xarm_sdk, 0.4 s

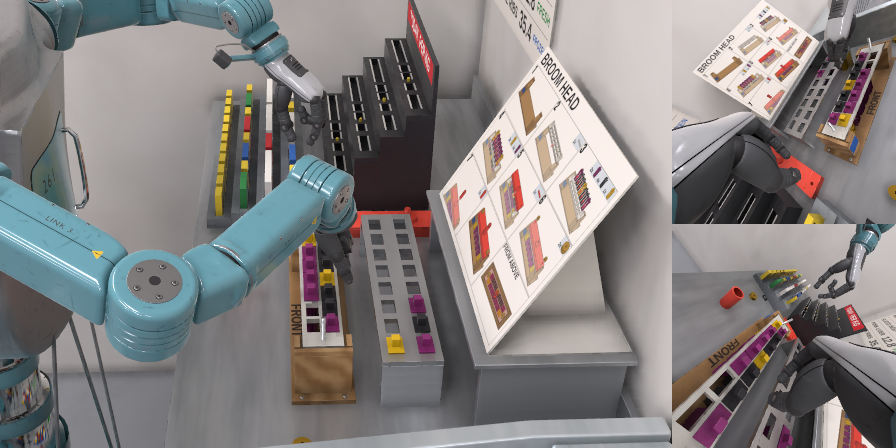R 546 -62 137, 29 -1 -96, 1 100 0, 7, tips 15 31 124, 15 63 125, 6 42 69. L 488 237 203, 0 0 -100, -90 43 0, 9, tips 16 -30 124, 15 -64 125, 7 -44 74. Base. Camera 460 -1185 899, 5 85 -52, 100 -5 2
right.set_servo_cartesian([546.0, -62.4, 136.7, -179.8, 16.9, 179.3])
right.set_gripper_position(63)
right.move_thumb(14.6, 30.6, 124.3)
right.move_index(15.3, 63.4, 125.2)
right.move_middle(6.1, 42.1, 68.9)
left.set_servo_cartesian([488.1, 237.2, 203.0, -179.9, 0.1, -115.7])
left.set_gripper_position(78)
left.move_thumb(15.6, -30.0, 124.4)
left.move_index(15.1, -63.6, 125.1)
left.move_middle(6.7, -44.0, 74.2)
base.move(0.0, 0.0, 0.0)

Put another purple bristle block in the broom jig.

right.set_servo_cartesian([633.8, -78.7, 132.9, -180.0, 17.5, 179.8])
right.set_gripper_position(76)
right.move_thumb(14.7, 29.8, 124.3)
right.move_index(14.9, 63.3, 125.1)
right.move_middle(6.1, 43.1, 72.9)
left.set_servo_cartesian([488.1, 236.9, 202.8, -179.9, 0.1, -115.7])
left.set_gripper_position(81)
left.move_thumb(15.8, -30.1, 124.4)
left.move_index(14.9, -63.5, 125.0)
left.move_middle(6.6, -44.1, 74.4)
base.move(0.0, 0.1, 0.0)
